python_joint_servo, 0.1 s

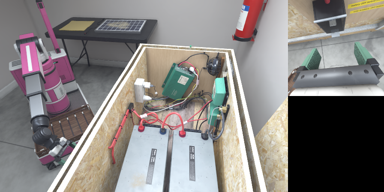R joints 5 79 151 144 36 -56 -65, 841 13 269, 46 46 -76, 71 -70 1, 94. Camera 1542 114 1138, -68 36 -64, 50 86 -5
arm.servo_j([0.086, 1.377, 0.151, 0.144, 0.635, -0.982, -1.134])
arm.gripper.move(0.094)

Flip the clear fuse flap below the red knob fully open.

arm.servo_j([0.084, 1.358, 0.154, 0.147, 0.669, -0.954, -1.162])
arm.gripper.move(0.054)
